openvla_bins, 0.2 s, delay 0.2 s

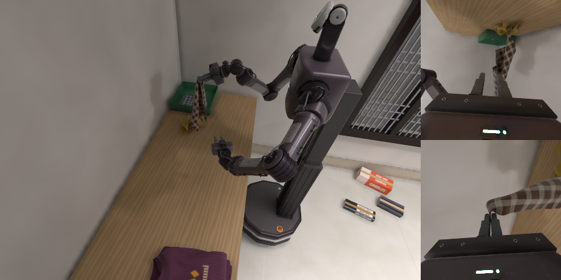R -53 -341 1215, -92 23 33, 39 58 71, 3. L 47 -9 1234, -17 -56 81, -98 11 -14, 27. Base. Camera 1145, 2 -71 -70

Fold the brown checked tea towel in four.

128 129 128 128 128 127 0 128 128 128 128 128 128 63 128 128 128
